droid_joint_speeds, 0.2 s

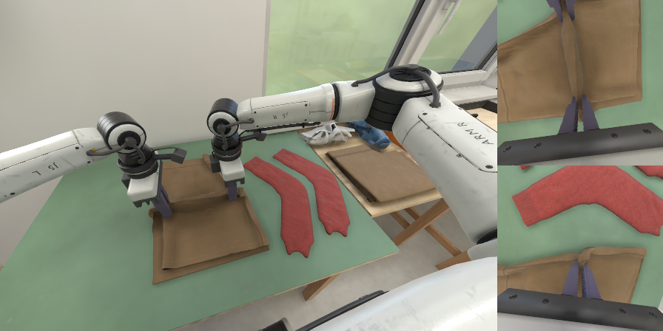R joints 97 26 -103 93 -86 79 160, 481 -96 46, 3 0 -100, -100 6 -3, 9. L joints 85 25 -88 89 -96 89 -29, 492 91 44, 2 0 -100, -100 6 -2, 10. Torso joints 246. Base. Head -20 43. Camera 148 -28 480, 69 -25 -68, -34 -94 0

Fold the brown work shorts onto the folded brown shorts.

[0.21, 0.04, 0.11, 0.08, 0.09, 0.18, 0.04, 0.96, 0.19, 0.04, 0.11, 0.13, 0.07, 0.14, 0.07, 0.95, 0.001, 0.000, 0.000, 0.00, 0.00, 0.00]
